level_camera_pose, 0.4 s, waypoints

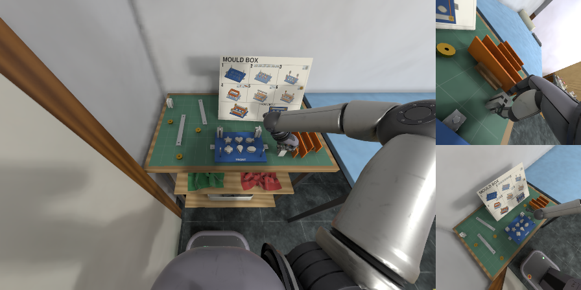R 286 525 356, 1 100 0, 100 -1 -1, 12, tips 12 22 105, 13 56 105, 5 36 62, -8 34 55. Base. Head 0 54. Camera 1349, 0 81 58, 100 0 0
R571631339501600500600499499012t500500500i500500500m500500500r500500500 B500500500 E500500

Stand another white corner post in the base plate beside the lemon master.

R571627339501600500600499499000t502518494i502484495m500500495r500500496
